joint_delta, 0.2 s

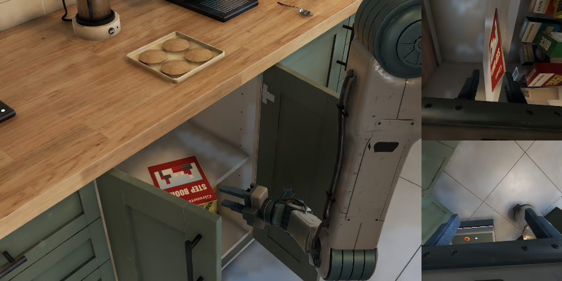R joints 46 0 66 0 -112 0, 724 -240 335, 0 0 -100, 0 -100 0, 110. L joints -8 3 62 -103 -56 38, 434 441 31, 57 81 -14, -9 -11 -99, 41. Torso joints 715. Camera -498 515 983, 78 -3 -63, -5 -100 -1

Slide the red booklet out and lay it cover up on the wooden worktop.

L575505330407435630496
